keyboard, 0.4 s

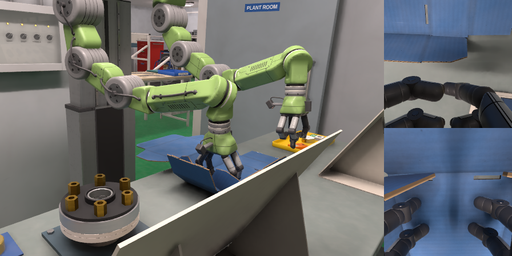R 96 371 790, 8 99 8, -76 1 65, 61, tips 19 -39 146, 18 38 144, -18 33 146, -18 -33 146. L 326 287 885, 5 99 -16, 65 9 75, 0, tips 1 0 146, 18 -12 109, -18 -11 108, -18 11 108. Base. Camera 1269, 1 27 96, 100 -5 0

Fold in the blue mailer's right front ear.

R> z4 thumb 0 -2 0 index 0 4 0 middle 0 4 0 ring 0 -3 0 L> a3 f51 w4 index 0 1 -1
